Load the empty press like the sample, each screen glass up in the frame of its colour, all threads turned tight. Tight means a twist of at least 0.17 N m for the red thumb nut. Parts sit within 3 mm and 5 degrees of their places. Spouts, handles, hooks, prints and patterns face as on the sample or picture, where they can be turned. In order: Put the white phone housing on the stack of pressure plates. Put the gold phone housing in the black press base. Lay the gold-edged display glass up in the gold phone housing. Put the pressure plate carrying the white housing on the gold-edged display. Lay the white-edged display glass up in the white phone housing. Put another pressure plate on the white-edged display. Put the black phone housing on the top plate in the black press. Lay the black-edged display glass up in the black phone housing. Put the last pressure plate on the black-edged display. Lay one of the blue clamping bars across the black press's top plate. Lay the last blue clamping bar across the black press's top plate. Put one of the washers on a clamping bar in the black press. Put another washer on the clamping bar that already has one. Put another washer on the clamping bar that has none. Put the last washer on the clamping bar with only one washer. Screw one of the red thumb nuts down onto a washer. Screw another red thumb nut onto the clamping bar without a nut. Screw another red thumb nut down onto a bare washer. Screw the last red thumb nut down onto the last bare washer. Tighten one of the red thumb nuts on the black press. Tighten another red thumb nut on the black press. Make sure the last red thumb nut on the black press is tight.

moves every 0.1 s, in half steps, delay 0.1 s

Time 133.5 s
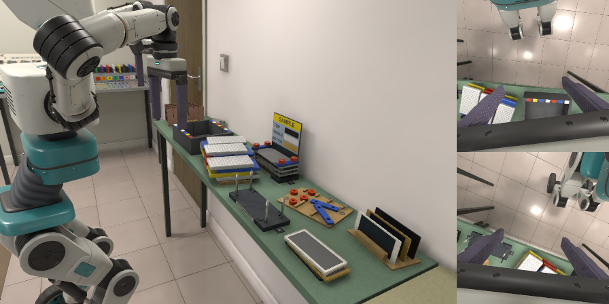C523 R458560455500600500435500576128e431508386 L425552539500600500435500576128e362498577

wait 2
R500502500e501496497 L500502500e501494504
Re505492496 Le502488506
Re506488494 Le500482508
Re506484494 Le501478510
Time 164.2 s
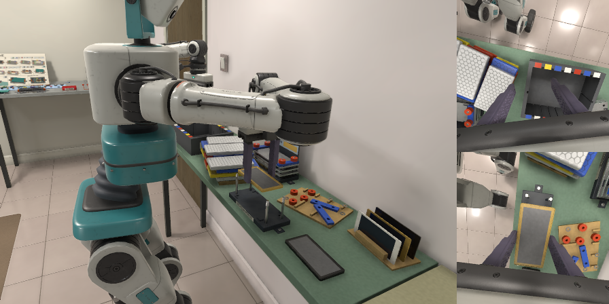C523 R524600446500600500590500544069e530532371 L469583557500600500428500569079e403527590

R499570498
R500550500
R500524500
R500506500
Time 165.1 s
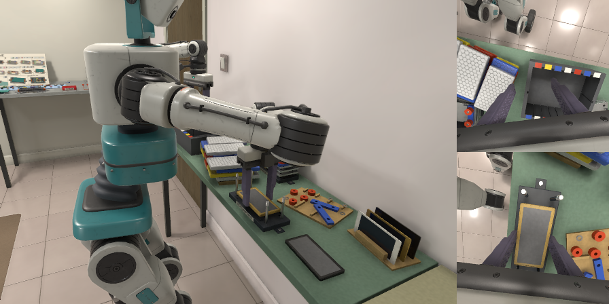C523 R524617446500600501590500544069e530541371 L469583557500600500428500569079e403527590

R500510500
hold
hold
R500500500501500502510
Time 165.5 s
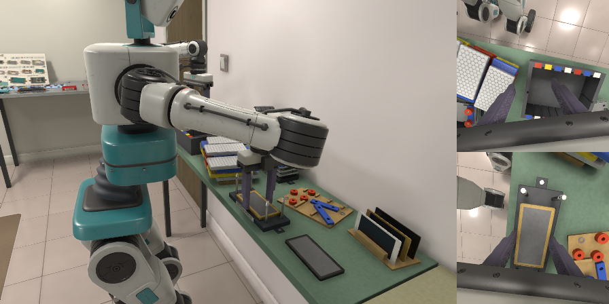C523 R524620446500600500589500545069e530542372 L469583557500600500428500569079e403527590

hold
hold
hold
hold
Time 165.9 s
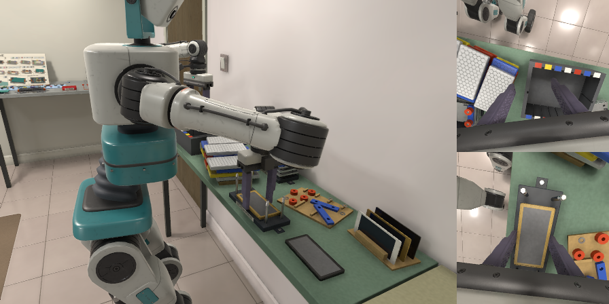C523 R524620446499600500589500545069e530542372 L469583557500600500428500569079e403527590

hold
hold
hold
R500478500
R500454500e503472501
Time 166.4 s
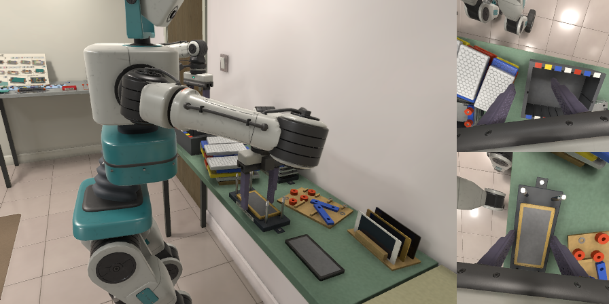C523 R524620446499600501589500545079e530542371 L469583557500600500428500569079e403527590

R502426499e503458495
R502408499
R504404499
R512412492500502500489
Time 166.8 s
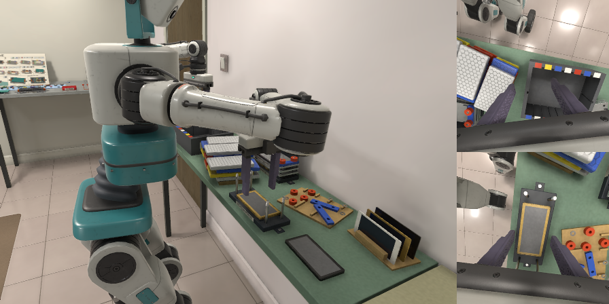C523 R524605446499600501589500545079e530534370 L469583557500600500428500569079e403527590

R542438472
R571466453498504501476
R592486440498506501500
R605496432500506500476
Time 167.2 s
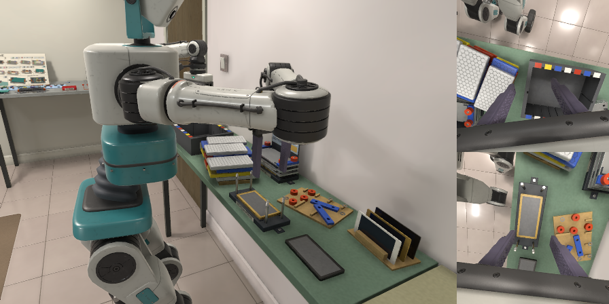C523 R532591441499600501590500543066e527528365 L469583557500600500428500569079e403527590

R608502429499504498500
R607502427497504499487e488498481
R608502429497506499500e493494490
R610502429499506498490
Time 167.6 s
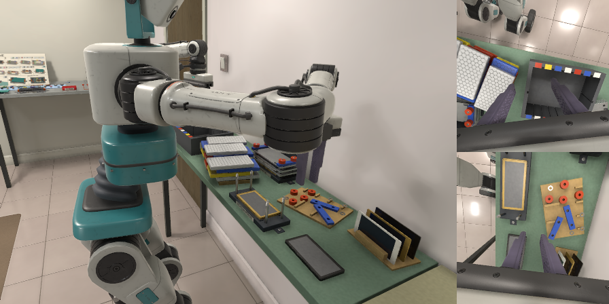C523 R555590426499600501592501540029e523529358 L469583557500600500428500569079e403527590

R610502429499506498500
R610500429499506498500
R610500430499506496500
R607500434497506497500
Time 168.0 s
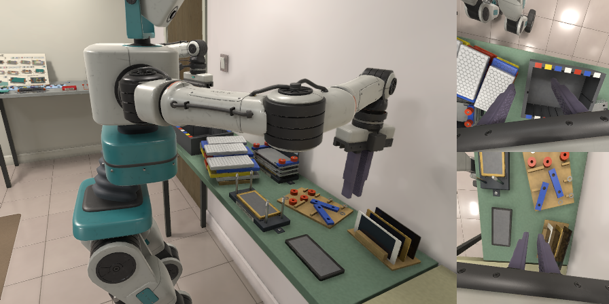C523 R579590410498600501594501535019e524529360 L469583557500600500428500569079e403527590

R588502446
R564502462499502496497
R534500481499502496500
R511500495
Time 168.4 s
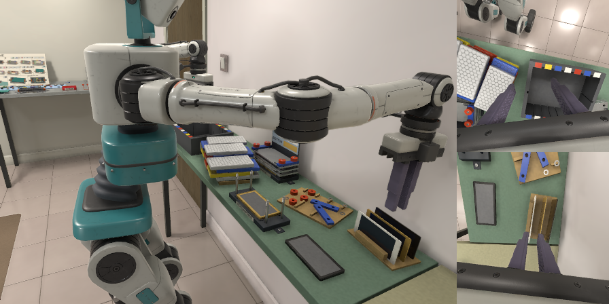C523 R598590398499600501595501532019e529529369 L469583557500600500428500569079e403527590

R503500501
hold
hold
hold
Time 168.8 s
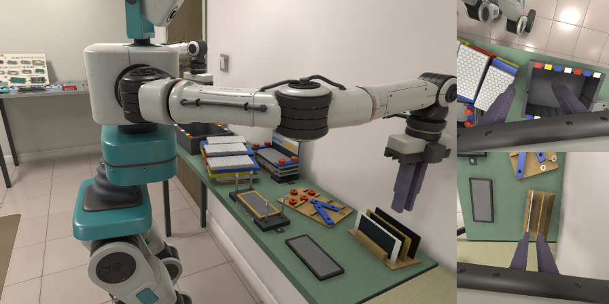C523 R599590398500600500595500532016e530529370 L469583557500600500428500569079e403527590

R505512503
R509526503
R514546504
R514560504
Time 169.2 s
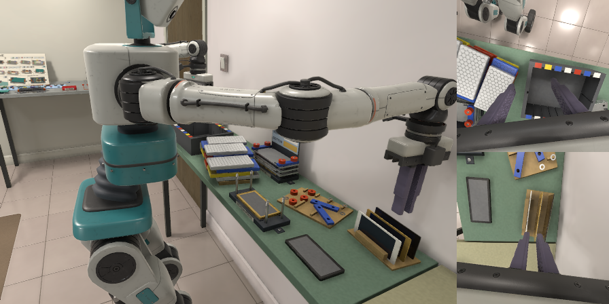C523 R600593398500600500595500532016e530530371 L469583557500600500428500569079e403527590

R509568503
R504568501
R501554502
R500534500
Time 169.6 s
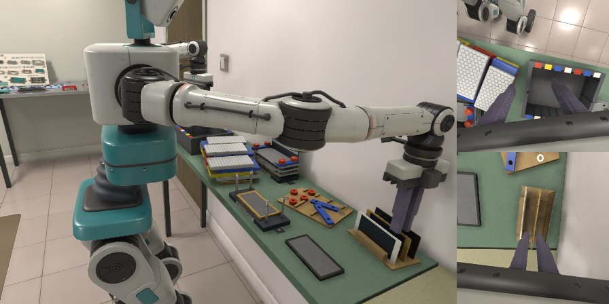C523 R602607399500600500595500532016e531536374 L469583557500600500428500569079e403527590

R500516500
R500506500
hold
hold
